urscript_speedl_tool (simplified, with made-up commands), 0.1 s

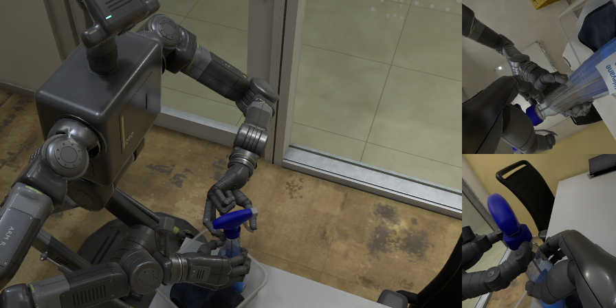R -5 1037 643, 39 53 75, 89 -1 -46, 42, tips 16 21 124, 21 75 126, 5 81 125, -13 81 121, -27 74 109. L 6 972 650, 33 13 -94, 94 0 33, 54, tips 15 -9 124, 24 -77 126, 6 -80 126, -10 -42 56, -22 -42 51. Camera 1939, 0 75 66, 100 0 0

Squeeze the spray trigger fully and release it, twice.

right: speedl(in_tool([0.000, 0.000, 0.000, 0.00, 0.00, 0.00]), a=5)
right: rq_move(183)
right: set_thumb([0.000, 0.000, 0.000])
right: set_index([0.000, 0.000, 0.000])
right: set_middle([0.000, 0.000, 0.000])
right: set_ring([0.000, 0.000, 0.000])
right: set_little([0.000, 0.000, 0.000])
left: speedl(in_tool([0.000, 0.000, 0.000, 0.00, 0.00, 0.00]), a=5)
left: rq_move(98)
left: set_thumb([-0.004, 0.048, 0.003])
left: set_index([0.004, -0.075, -0.001])
left: set_middle([-0.005, -0.064, 0.000])
left: set_ring([0.001, 0.006, 0.016])
left: set_little([-0.002, 0.005, 0.016])
